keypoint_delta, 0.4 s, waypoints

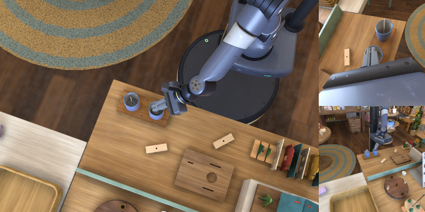R -15 1275 313, -68 71 -16, -24 -2 97, 1. Base. Camera 1374, 0 97 24, 100 0 0

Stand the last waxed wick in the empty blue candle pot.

R500503502499499501501499492 B500500500
